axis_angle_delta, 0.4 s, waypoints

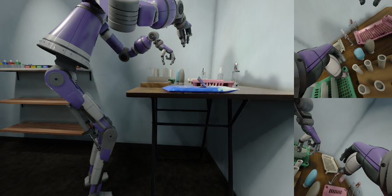R 517 -232 1001, 50 29 -82, 71 41 58, 24, tips 15 27 125, 23 66 125, 6 67 126, -10 40 66. L 530 -32 904, -1 -1 -100, -88 47 0, 36, tips 15 -21 125, 24 -72 126, 7 -72 125, -10 -40 66. Base. Camera -24 -887 806, 41 90 -16, 91 -41 0

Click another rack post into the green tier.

right position: 0.0 0.0 0.0; gripper: 2.4; thumb: 0.0 0.0 0.0; index: 0.0 0.0 0.0; middle: 0.0 0.0 0.0; ring: 0.0 0.0 0.0
left position: -7.6 -10.1 -1.4; rotation: 0.09 -0.07 -0.99 4.7; thumb: 0.0 0.0 0.0; index: 0.0 0.0 0.0; middle: 0.0 0.0 0.0; ring: 0.0 0.0 0.0
base: 0.0 0.0 0.0
